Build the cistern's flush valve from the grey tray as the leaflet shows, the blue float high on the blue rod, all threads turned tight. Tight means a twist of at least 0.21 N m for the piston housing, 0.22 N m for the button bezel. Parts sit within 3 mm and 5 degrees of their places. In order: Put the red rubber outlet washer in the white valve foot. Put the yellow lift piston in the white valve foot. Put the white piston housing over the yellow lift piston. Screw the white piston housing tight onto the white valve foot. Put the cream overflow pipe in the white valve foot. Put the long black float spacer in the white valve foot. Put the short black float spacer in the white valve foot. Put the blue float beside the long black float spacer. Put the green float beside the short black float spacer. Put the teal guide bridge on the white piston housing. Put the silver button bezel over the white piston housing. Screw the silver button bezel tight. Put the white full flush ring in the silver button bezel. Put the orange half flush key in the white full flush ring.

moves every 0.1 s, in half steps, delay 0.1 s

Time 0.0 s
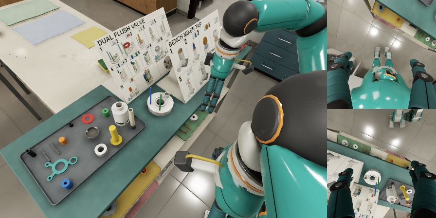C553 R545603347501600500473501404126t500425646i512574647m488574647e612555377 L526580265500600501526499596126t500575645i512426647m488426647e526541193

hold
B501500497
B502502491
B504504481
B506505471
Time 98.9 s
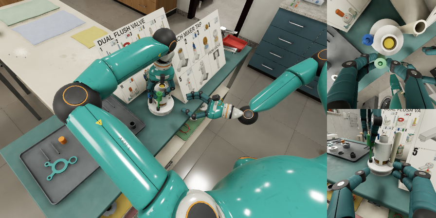C553 R534643364410524537534486593050t500466646i512533647m488533646e641584368 L503633366499600501600501508017t500517645i512483647m488482646e459576307

L500556500
L500544500
L500530500
L500514500
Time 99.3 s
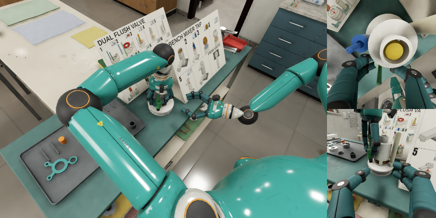C553 R534643364410524537534486593050t500466646i512533647m488533646e641584368 L503644366499600501600501508017t500517645i512483647m488482646e458580307

L500504500
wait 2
Lt500495498i500505499m500504499
Lt500501500i500501500m500501500
Lt500502500i500499500m500499500
Lt500503500i500497500m500497500
Lt500503500i500496500m500496500
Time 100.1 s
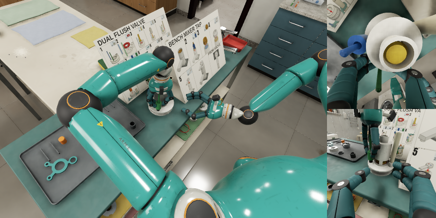C553 R534643364410524537534486593050t500466646i512533647m488533646e641584368 L503645366499600501600501508020t500519646i512482647m488481646e458580307

Lt500505500i500495500m500495500
Lm500497500
Lm500499500
hold
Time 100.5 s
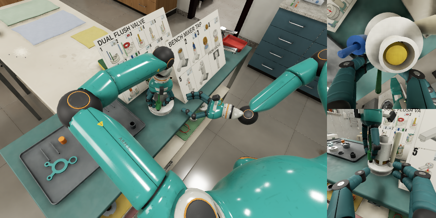C553 R534643364410524537534486593050t500466646i512533647m488533646e641584368 L503645366499600501600501508030t500524646i512477647m488477646e458580307

hold
L500490500
L500474500e504482498
L500456500
L500444500
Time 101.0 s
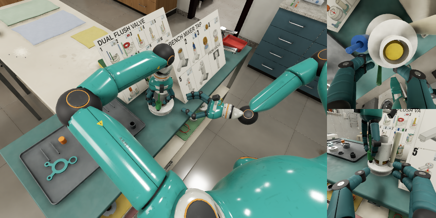C553 R534643364410524537534486593050t500466646i512533647m488533646e641584368 L503640366499600501600501508030t500524646i512477647m488477646e459577307

L500444500
L500454500
L500474500
L500490500
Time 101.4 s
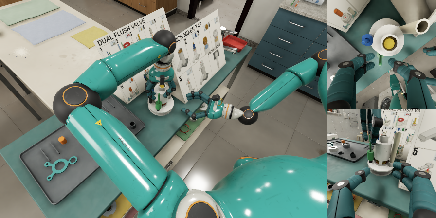C553 R534643364410524537534486593050t500466646i512533647m488533646e641584368 L503630366499600501600501508030t500524646i512477647m488477646e459574306

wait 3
Lt500502501i500498500m500498501
Lt500515504i500486503m500486504
Lt500533504i500468503m500468504
Lt500541501i500461501m500461501
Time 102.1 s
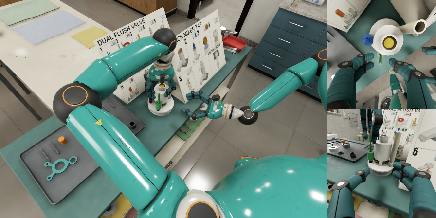C553 R534643364410524537534486593050t500466646i512533647m488533646e641584368 L503630366499600501600501508047t500533648i512469649m488469649e459574306

Lt500534496i500464496m500464496
Lt500519496i500477496
Lt500511496m500489497
Lt500506498
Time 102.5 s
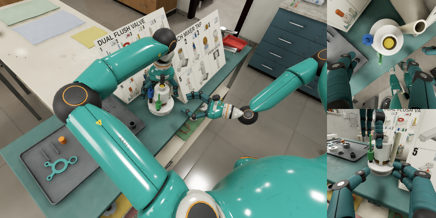C553 R534643364410524537534486593050t500466646i512533647m488533646e641584368 L503630366499600501600501508126t500571647i512428647m488429647e459574306

hold
Lt500501500m500499500
L494490495500496500500t500490500i500509500m500508500
L485472490500490500500t500487500i500512500m500512500
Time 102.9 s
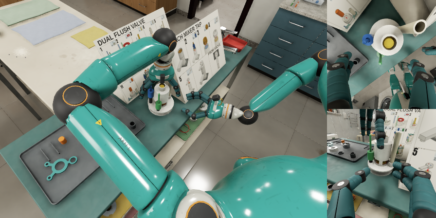C553 R534643364410524537534486593050t500466646i512533647m488533646e641584368 L503630366499600501600501508126t500576645i512426647m488426647e459573306

L464462474500478500500t500489499i500510499m500511499
L434468453500464500500t500492499i500509499m500510499
L412484439500452500500t500493500i500510500m500511500
L404498432500444498500t500493500i500511500m500512500e449496406
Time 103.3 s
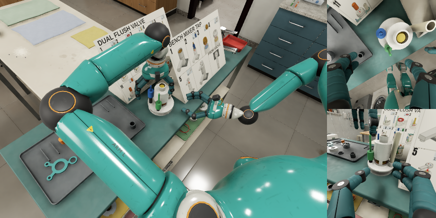C553 R535643364410524537534486593050t500466646i512533647m488533646e641584368 L493623359499600501596501528102t500561645i512441647m488442646e452571294

L404508432498438498500t500494500i500511500m500512500e456498403
L406512436498434500500t500493500i500511498m500512495
L410518439500432500500t500493500i500511493m500512490
L412522439500430500500t500492500i500511490m500507493
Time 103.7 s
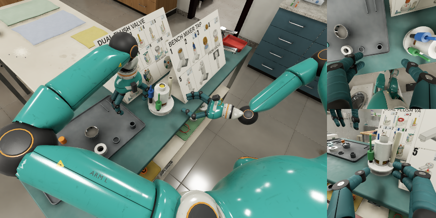C553 R534643364410524537534486593050t500466646i512533647m488533646e641584368 L473625344500600500573500569079t500553645i512455646m488458644e443572273

L414524439498430500500t500492497i500506493m500504494
L416526439498430500500t500491494i500502496m500501498
R500500500 L416528441500430500500t500491491
L416530441500430500500t500497501i500502499m500502499
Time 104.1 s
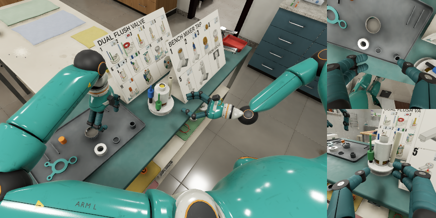C553 R534643364410524537534486593050t500466646i512533647m488533646e641584368 L454630331500600500528500596061t500542641i512463637m488464637e441575255

L416532441500430500500t500502502i500500499m500499500
L414534441500432500500t500499497m500499500
L412538439498434500500t500496497i500502500m500502500
L412544439498436500500t500498496i500500501m500499500
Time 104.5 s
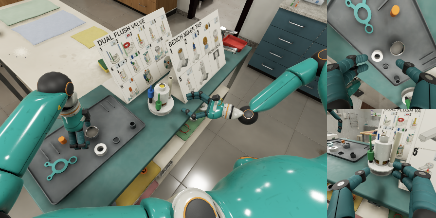C553 R534643364410524537534486593050t500466646i512533647m488533646e641584368 L436637317500600501477500597058t500539639i512464636m488464637e442576242

L414550439500442500500t500500497m500499500
L417554441500450500500i500499500m500499500e505508468
L434554453500462500500t500500499
L460546474500476502500
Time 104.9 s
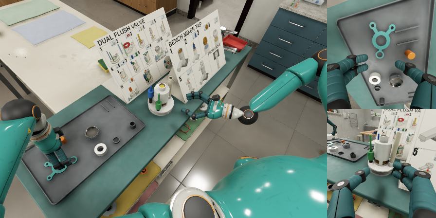C553 R534643364410524537534486593050t500466646i512533647m488533646e641584368 L418648304501600500440501580057t500538635i512464637m488463636e443577235

L479532486500486502500
hold
hold
hold
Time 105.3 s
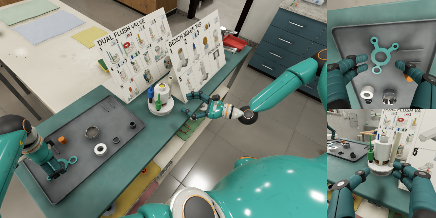C553 R534643364410524537534486593050t500466646i512533647m488533646e641584368 L414654301500600500433500574057t500538636i512464637m488464636e443577235

L500500500
L500504500
L502518500
L504532502
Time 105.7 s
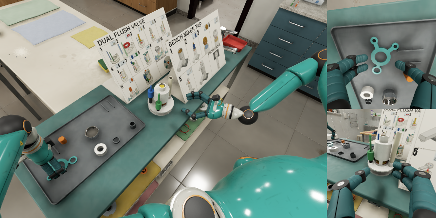C553 R534643364410524537534486593050t500466646i512533647m488533646e641584368 L414655301500600500433500575057t500538636i512464637m488464636e443577235

L502538502
L500536502
L500526500
L500516500
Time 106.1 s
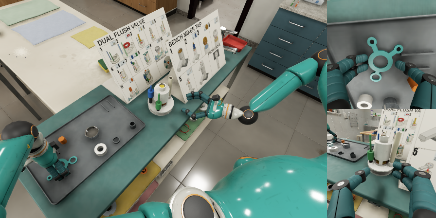C553 R534643364410524537534486593050t500466646i512533647m488533646e641584368 L414661302500600501433499575056t500537635i512464636m488464636e442578238

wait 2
Lt500501501
L502514498i500500501m500500501
Lt500499499i500505495m500505495
Lt500495495
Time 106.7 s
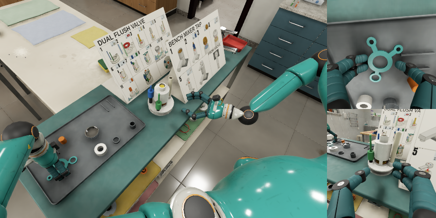C553 R535643364410524537534486593050t500466646i512533647m488533646e641584368 L414662302499600501433499575056t500538634i512464636m488464636e442578238

Li500505496m500505496
Lt500496497i500504498m500504498
Lt500498500i500505500m500504500
Lt500503504i500501500m500505500
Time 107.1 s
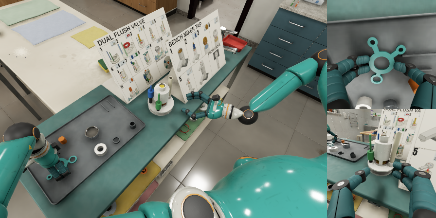C553 R534643364410524537534486593050t500466646i512533647m488533646e641584368 L414663302500600500433500575046t500533629i512470630m488470631e442578238

Lt500500503m500501500
Lt500498502i500501499m500501499
Lt500497501i500502499
L498498500t500496498i500504499m500503499
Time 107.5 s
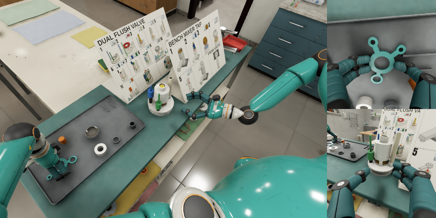C553 R535643364410524537534486593050t500466646i512533647m488533646e641584368 L414663302500600501433499575045t500533631i512470630m488471631e442578238

L500492498
L500486500
L500482500m500503499
L500480500t500496499
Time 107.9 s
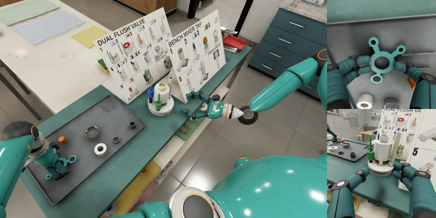C553 R534643364410524537534486593050t500466646i512533647m488533646e641584368 L414660302500600500433500575044t500533630i512471631m488471631e442578237

L500480500
L500486500
hold
hold
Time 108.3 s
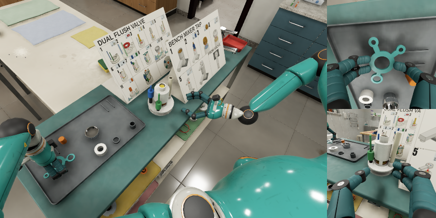C553 R534643364410524537534486593050t500466646i512533647m488533646e641584368 L414657302500600500433500575044t500533630i512471631m488471630e443577236

hold
L513486509
L528472523500498500500
L550460541
L571458555500498500500
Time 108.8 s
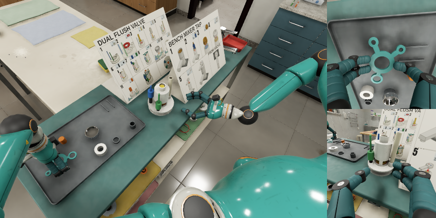C553 R534643364410524537534486593050t500466646i512533647m488533646e641584368 L418653305500600500433500574044t500533630i512471631m488471630e442577237

L582456565500496500500
L587456569500494500500
L591456572500494500500
L591458572500494500500
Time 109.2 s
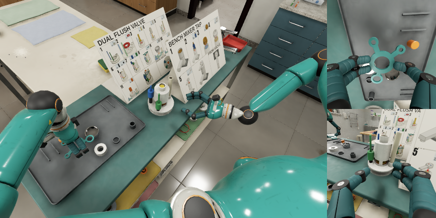C553 R534643364410524537534486593050t500466646i512533647m488533646e641584368 L436644320499600501430499572044t500533630i512471631m488471630e441577247

L591460574500494500500e500490578
L591462574500494500500
L591462574500492500500
L591466572500492500500
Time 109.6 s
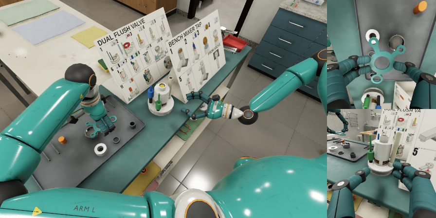C553 R534643364410524537534486593050t500466646i512533647m488533646e641584368 L456635336499600501427499568044t500533630i512471631m488471630e441574265

L593466574502494500500
L593466574502494500500
L593468574500494500500e541480595
L593468574500494500500e551478596
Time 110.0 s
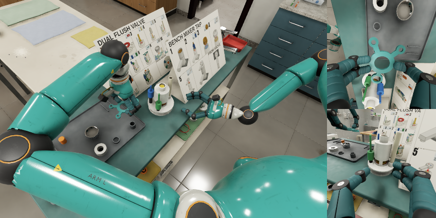C553 R534643364410524537534486593050t500466646i512533647m488533646e641584368 L475628352499600501424498564044t500533630i512471631m488471630e448571286

L593470574502494500500e559480594
L591472576502494500500e562484585
L585478569502496500500
L576486560502496500500
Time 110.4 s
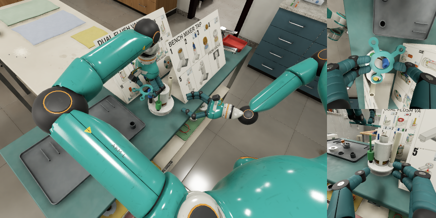C553 R534643364410524537534486593050t500466646i512533647m488533646e641584368 L495622368499600501421498561044t500533630i512471631m488471630e461568305

L556496544
L535504530
L517504514
hold
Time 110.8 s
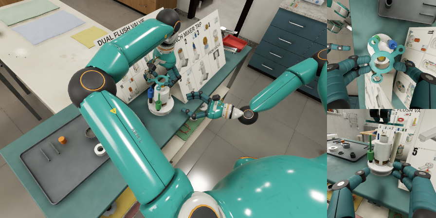C553 R534643364410524537534486593050t500466646i512533647m488533646e641584368 L506621377499600502420498560044t500533630i512471631m488471630e468568313

hold
hold
hold
L498512502500498500500t500496498i500503500m500502500
